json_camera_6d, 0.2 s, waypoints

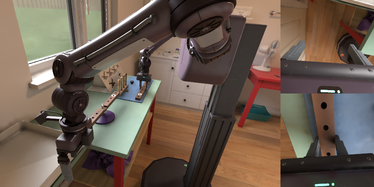R 25 -39 1290, -7 89 45, -97 -17 18, 36. L -184 200 492, -6 89 45, 16 -44 88, 110. Base. Camera 568, 7 -89 -45
{"right": {"position": [0.025, -0.039, 1.290], "rotation": [-0.238, 0.423, -0.874, -0.969, -0.166, 0.183], "gripper": 0.036}, "left": {"position": [-0.184, 0.200, 0.492], "rotation": [-0.985, -0.130, 0.115, 0.161, -0.437, 0.885], "gripper": 0.110}, "base": [0.000, 0.000, 0.000]}

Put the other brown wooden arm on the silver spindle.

{"right": {"position": [0.025, -0.046, 1.286], "rotation": [-0.238, 0.423, -0.874, -0.969, -0.165, 0.184], "gripper": 0.026}, "left": {"position": [-0.184, 0.200, 0.492], "rotation": [-0.985, -0.129, 0.116, 0.161, -0.438, 0.885], "gripper": 0.110}, "base": [0.000, 0.000, 0.000]}
